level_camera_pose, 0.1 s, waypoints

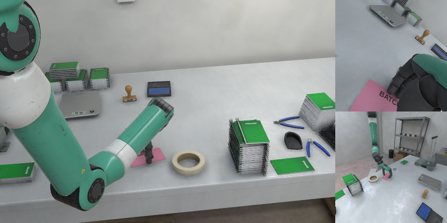R -111 837 1111, 0 100 0, -36 0 93, 52, tips 21 20 153, 29 91 154, 6 94 154. Camera 857, -2 52 86, 100 4 0
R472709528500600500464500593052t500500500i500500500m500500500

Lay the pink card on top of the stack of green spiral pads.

R472707528500600500464500593036t500508500i500497500m500497500
